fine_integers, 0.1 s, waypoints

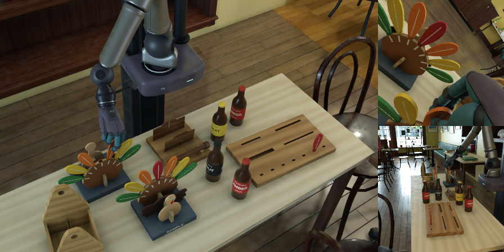R 375 -324 196, 7 -21 -98, 100 1 7, 2, tips 15 38 124, 25 53 126, 6 56 125, -10 43 56, -22 41 51. Base. Camera 1368 -656 1401, -58 36 -73, 48 88 5
37475,-32358,19624,20737,20884,-1482,198,1478,3775,12435,2496,5329,12611,614,5617,12492,-996,4265,5607,-2173,4145,5063,0,0,0

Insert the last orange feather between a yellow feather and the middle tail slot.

37549,-32357,19692,20796,20831,-1547,0,1483,3716,12438,2493,5401,12623,602,5699,12500,-1008,4289,5600,-2095,4065,5109,-40,42,1
